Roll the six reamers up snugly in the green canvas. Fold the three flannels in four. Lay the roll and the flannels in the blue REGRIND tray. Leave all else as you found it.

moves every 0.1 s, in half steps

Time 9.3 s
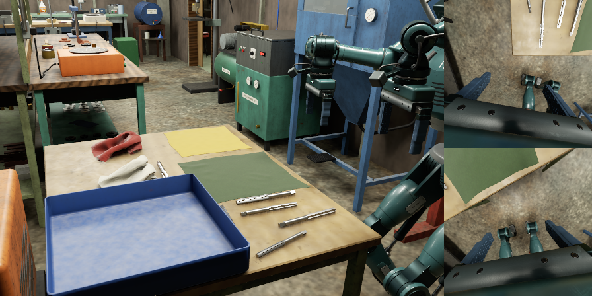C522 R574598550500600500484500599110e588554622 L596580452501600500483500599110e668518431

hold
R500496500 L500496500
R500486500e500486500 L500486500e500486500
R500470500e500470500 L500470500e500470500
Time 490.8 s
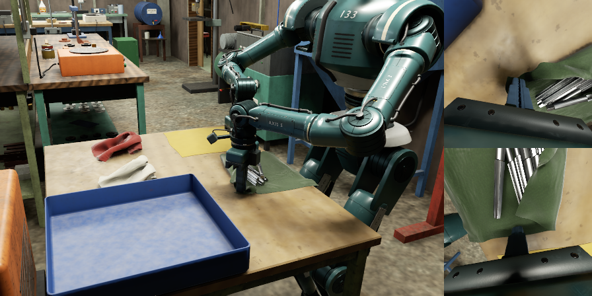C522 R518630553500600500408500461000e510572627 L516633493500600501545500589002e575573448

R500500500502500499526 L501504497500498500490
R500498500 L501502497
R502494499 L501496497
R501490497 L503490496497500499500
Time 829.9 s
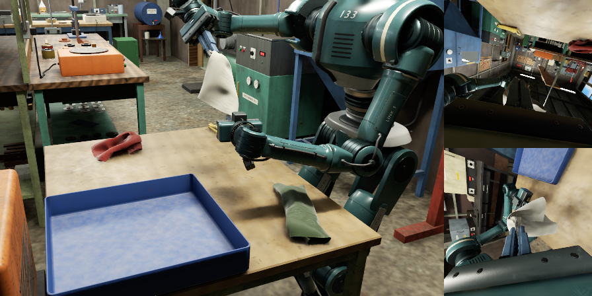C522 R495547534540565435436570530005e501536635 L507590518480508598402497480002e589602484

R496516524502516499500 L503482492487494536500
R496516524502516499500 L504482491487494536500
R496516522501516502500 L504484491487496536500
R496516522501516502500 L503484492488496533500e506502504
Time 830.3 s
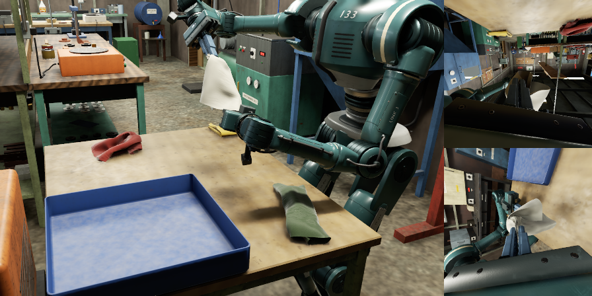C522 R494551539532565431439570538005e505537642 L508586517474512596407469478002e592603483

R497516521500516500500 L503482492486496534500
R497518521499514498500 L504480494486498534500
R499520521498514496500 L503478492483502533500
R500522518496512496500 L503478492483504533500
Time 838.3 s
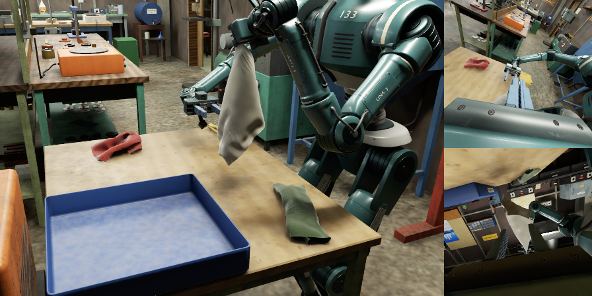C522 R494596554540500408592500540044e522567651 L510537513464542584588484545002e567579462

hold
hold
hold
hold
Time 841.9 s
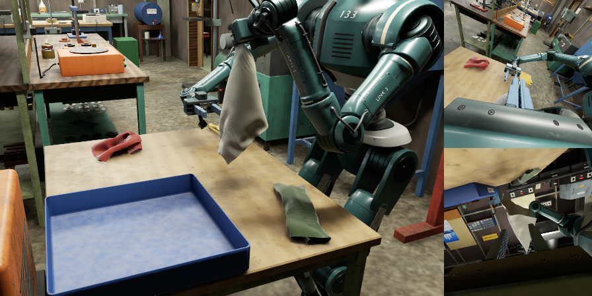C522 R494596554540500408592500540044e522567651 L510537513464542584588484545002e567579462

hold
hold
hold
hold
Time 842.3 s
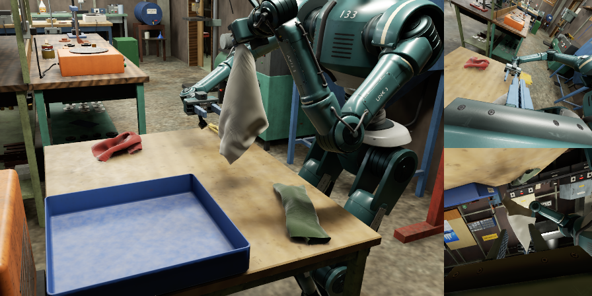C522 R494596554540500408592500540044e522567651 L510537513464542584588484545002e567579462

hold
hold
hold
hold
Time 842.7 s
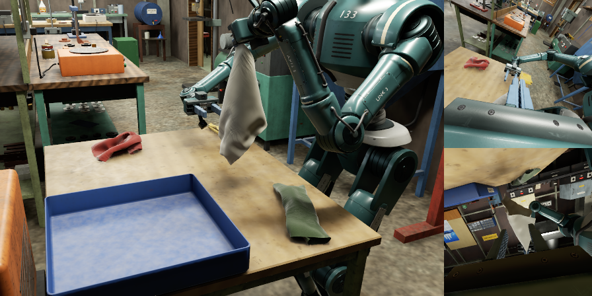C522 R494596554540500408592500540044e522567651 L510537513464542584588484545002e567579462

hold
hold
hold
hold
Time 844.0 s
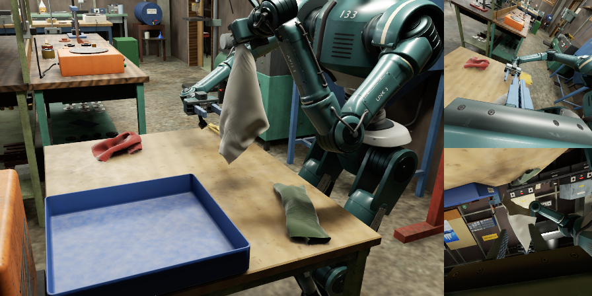C522 R494596554540500408592500540044e522567651 L510537513464542584588484545002e567579462

Re506508499
R502500499 L499502498500498500500
R502502499500502500500 L499504498500496500500
R501502497503504501500e509508504 L499506498500494500500
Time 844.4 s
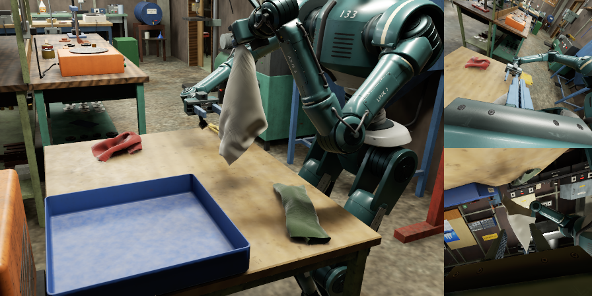C522 R494596554539500408592500539048e523568651 L510537513463542583587484546002e568579462

R503502496e512508505 L499508498500490500500
R505502497503504501500e512508505 L498510496500488500500
R505504497503506501500e513504507 L497510495500486500500
R505506497505506502500e513504507 L496512496500482500500
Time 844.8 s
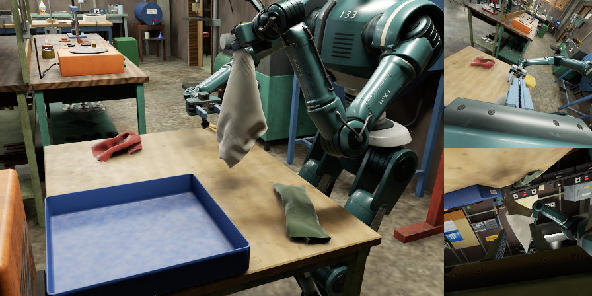C522 R495597553536503407593499536048e526570653 L509539512455542579582484555002e570582462

R504506496505506502500 L496516496500480500500
R504506496505506502500 L497516495500480500500
R506506495504508500500e513504509 L496516493500480500500
R507506496504508500500e516506510 L496516493500480500500
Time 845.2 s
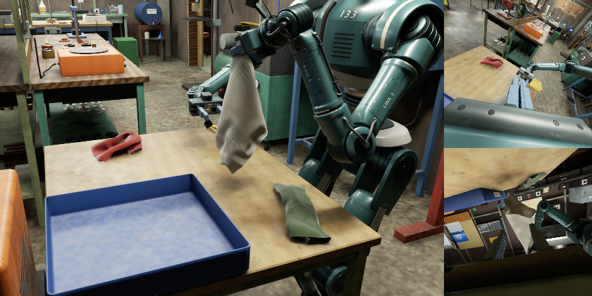C522 R496598552531506405595499531048e528570654 L509543511444542572573484566002e574585462

R507506496504506503500e515506508 L497516495500480500500
R504506496504506503500e513504507 L497516495499480498500
R506506495505508502500 L495516494500480500500
R504506496505508502500e513502507 L495516494500480500500
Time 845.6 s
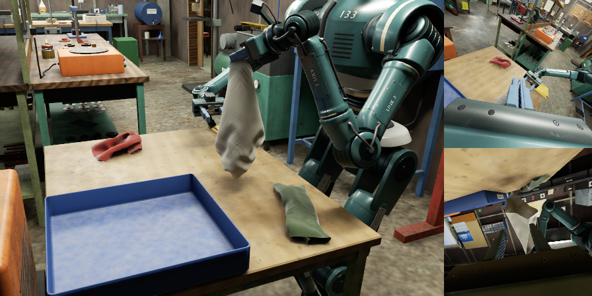C522 R497599551525510404597500526048e531571656 L508546510434542563562484576002e578589463

R504506496505506502500 L497516495500480500500
R506506495504506500500e513506504 L497516495500480500500
R507506496505508502500e514504506 L497516495500480500500
R507506496504508503500e514504506 L497516495499480498500
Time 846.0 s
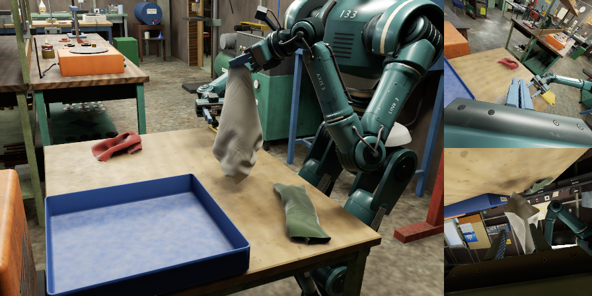C522 R499601550521514403598500521048e534572658 L507549509426542554552484584002e582592464

R504506496504506500500e510504506 L497516495499482498500
R503504496504506500500 L497516495500484500500
R503504496e511504504 L498516496500486500500
R504502498503502501500e509504500 L499514498498490501500
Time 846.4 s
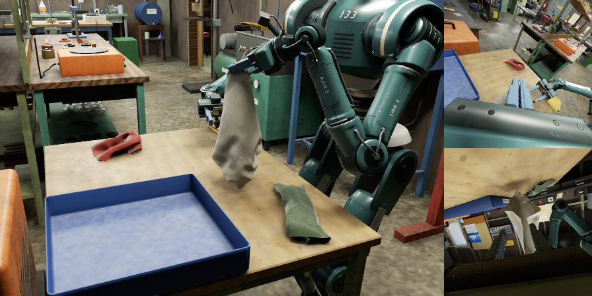C522 R500602549517516403599500517048e536572659 L507553508420542543541484590002e584594466

R502502499503502501500e505502502 L499514498500494500500
R502502499e502498504 L499512498500496500500
R502502499500502500500e501498502 L499510498
L500506500500498500500
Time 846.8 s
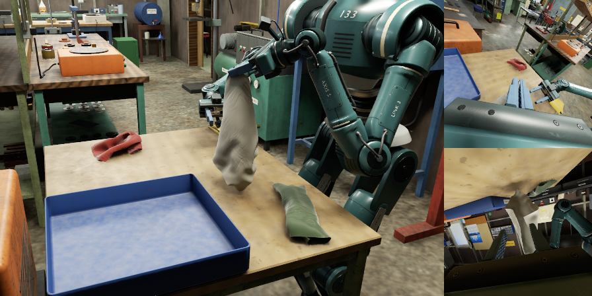C522 R500602549515517403599500516048e536572659 L507555508419542541539485591002e587596467

R500500500 L500504500
L500502500
L500502500
hold
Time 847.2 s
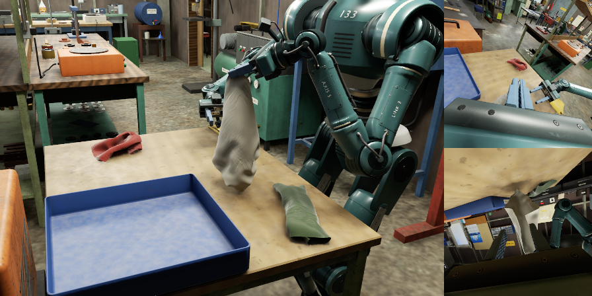C522 R500602549515517403599500516048e536572659 L507556508419542541538484591002e587596467

hold
hold
hold
hold
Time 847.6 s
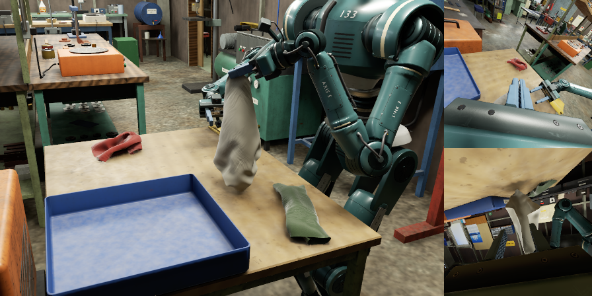C522 R500602549515517403599500516048e536572659 L507556508419542541538484591002e587596467

hold
hold
hold
hold
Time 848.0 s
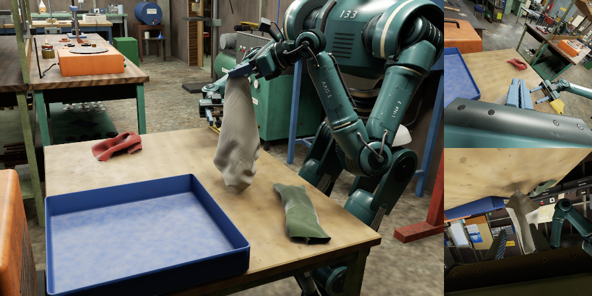C522 R500602549515517403599500516048e536572659 L507556508419542541538484591002e587596467

hold
hold
hold
hold
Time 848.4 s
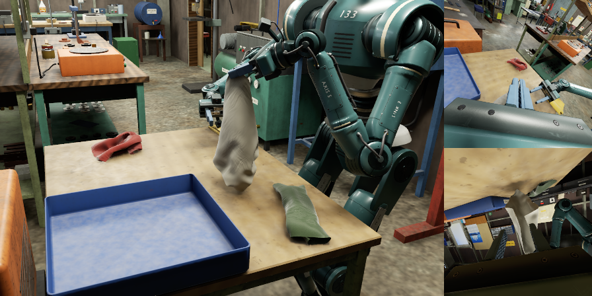C522 R500602549515517403599500516048e536572659 L507556508419542541538484591002e587596467

hold
hold
hold
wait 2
R500500500500500500496
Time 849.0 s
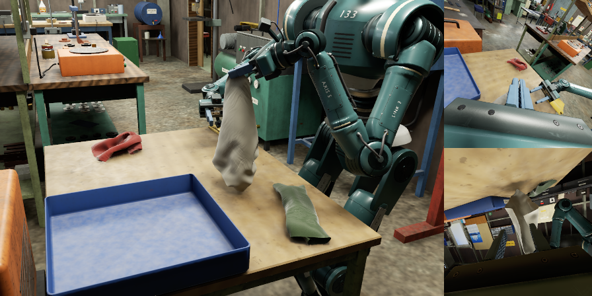C522 R500602549515517403599500516048e536572659 L507556508419542541538484591002e587596467

R501500497
R502502490500500500496
R503504479503502501500
R502508468503504501500
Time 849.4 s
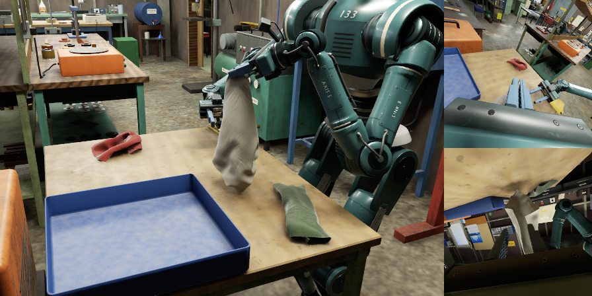C522 R500602548515518403599500516040e536573658 L507556508419542541538484591002e587596467

R503508461503506501500
R504508455503506501500
R504508455503506501500
R504508458503506501500
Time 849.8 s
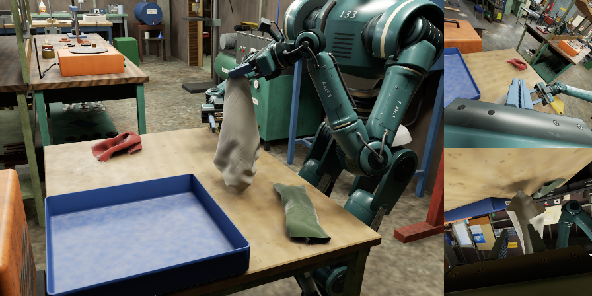C522 R501604538511520403599500511040e534577653 L507556508419542541538484591002e587596467

R503508465
R504508467502502499500
R503508470
R502506472
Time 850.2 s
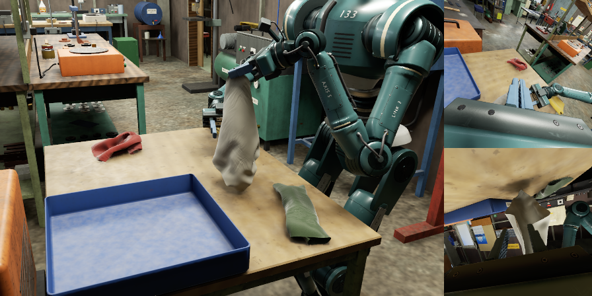C522 R501606531509521403600500509040e531579649 L507556508419542541538484591002e587596467

R503506474
R503506474
R503504474
R502504477
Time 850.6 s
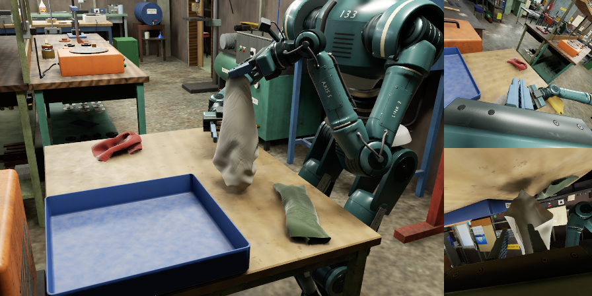C522 R502607525509521403600500509040e529582644 L507556508419542541538484591002e587596467

R502504486
R501502493
hold
hold
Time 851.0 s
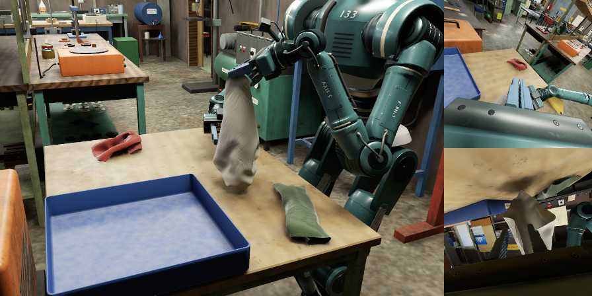C522 R502607523509521403600500509040e529582643 L507556508419542541538484591002e587596467

hold
hold
hold
hold
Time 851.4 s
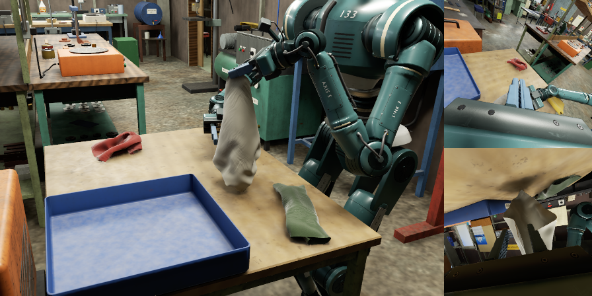C522 R502608523509521403600500509040e529582643 L507556508419542541538484591002e587596467

hold
hold
R500500500500500500496
hold
R500500500500500500496
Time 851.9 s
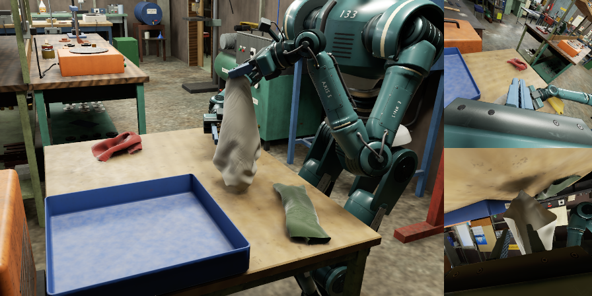C522 R502608523509521403600500509032e529582643 L507556508419542541538484591002e587596467

hold
R500500500500500500496
hold
R500500500500500500496
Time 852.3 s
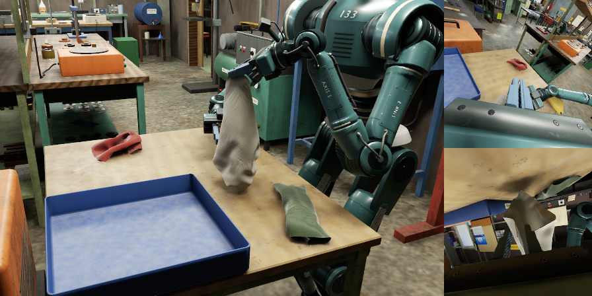C522 R502608523509521403600500509025e529582643 L507556508419542541538484591002e587596467

hold
R500500500500500500496
hold
R500500500500500500496
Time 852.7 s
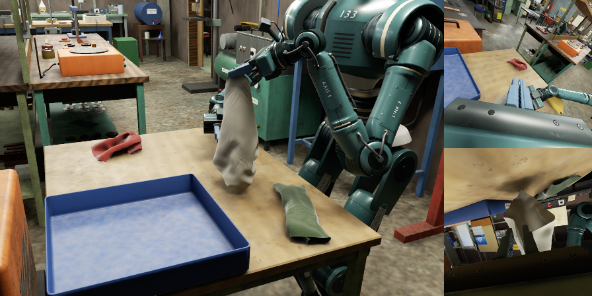C522 R502608523509521403600500509020e529582643 L507556508419542541538484591002e587596467

hold
R500500500500500500496
hold
R500500500500500500497
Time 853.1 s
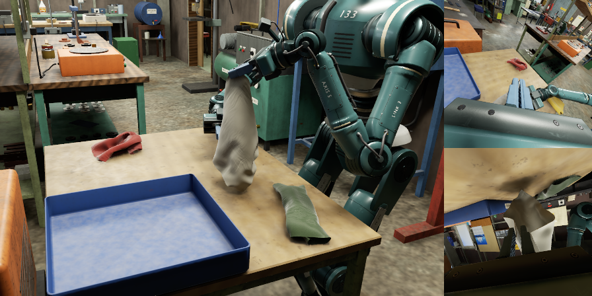C522 R502608523509521403600500509012e529582643 L507556508419542541538484591002e587596467

hold
R500500500500500500497
hold
R500500500500500500497
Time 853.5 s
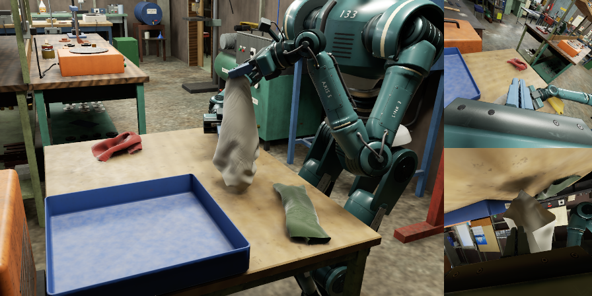C522 R502608523509521403600500509002e529582643 L507556508419542541538484591002e587596467

hold
hold
R500500500500500500506
hold
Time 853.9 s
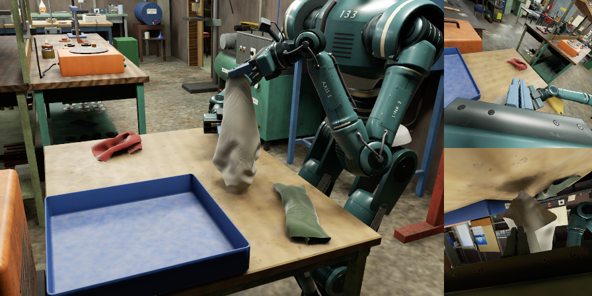C522 R502608523509521403600500509002e529582643 L507556508419542541538484591002e587596467

hold
hold
hold
hold
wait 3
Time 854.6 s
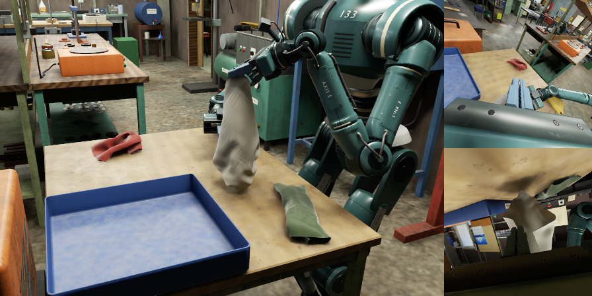C522 R502608523509521403600500509002e529582643 L507556508419542541538484591002e587596467

hold
hold
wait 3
R499498503 L502500499
R502492508503498501500 L504500500500504500500
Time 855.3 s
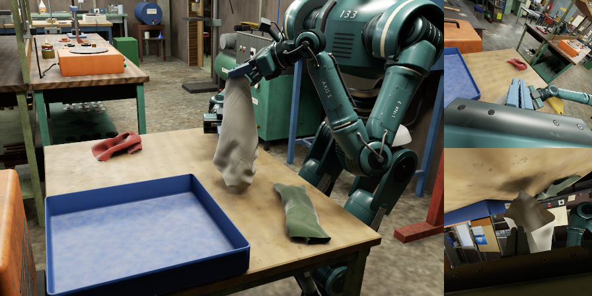C522 R502608523509521403600500509002e529582643 L507556508419542541538484591002e588596467

R503486514507496501500 L509500500501506502500
R505476522510494502500 L514502502502510504500
R505468533513494503500 L521502503502514504500e521508496
R507460541515492504500 L525502501504518503500e524508495
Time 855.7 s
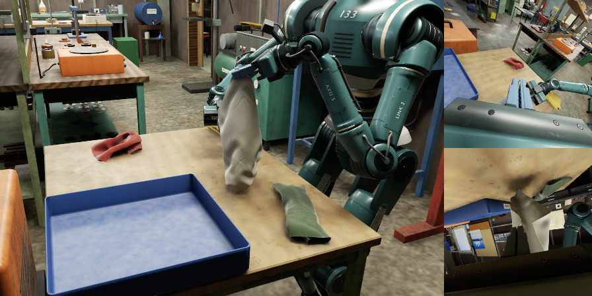C522 R503603528512528405599501512002e525574648 L510556508421540547545484588002e591597466

R507454546517490503500 L530502501504520503500
R511452548519490502500 L531502500503520505500
R512452550519490502500 L532504502503522505500
R513450547520488504500 L533504504504522504500
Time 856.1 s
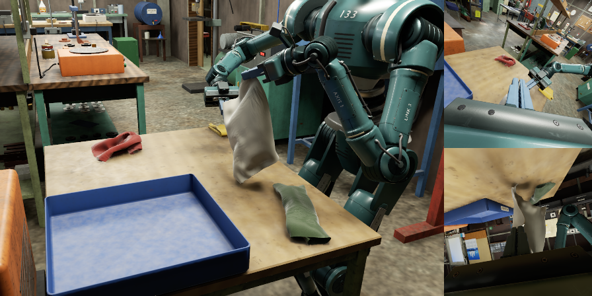C522 R505593538517540410598501519002e523560656 L516557508428537560558484580002e597598464

R513448545521488505500 L533506504504520504500
R516446541521488505500 L536508504504518503500
R520446539521488505500 L537508506504518503500
R523444538521488505500 L538510508504518503500
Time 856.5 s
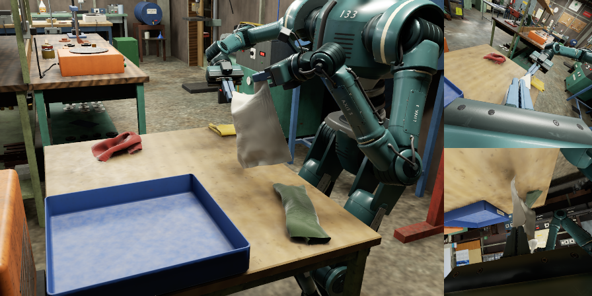C522 R508583546522552418597501526002e523549661 L523558509436533569568483571002e604599463

R524444535521490505500 L538510505504516503500e533510508
R523446533521490505500 L539510507504516503500
R523448533519488506500 L536510509504516503500
R522452529519488506500 L532510506504514503500
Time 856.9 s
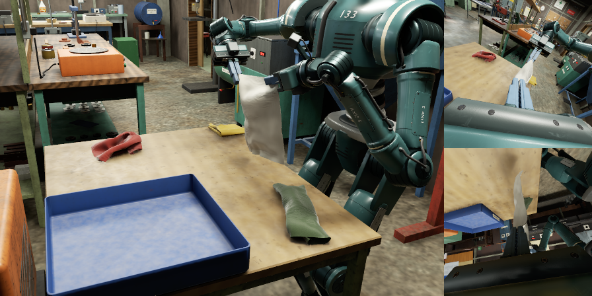C522 R514570554525567430594501534002e524542663 L532560511445530578577483561002e611601464

R517458525516490505500 L530510505503512501500
R513470518511494504500 L521508503501508502500
R508480512508496503500 L513506503501506502500
R504490507 L508502503
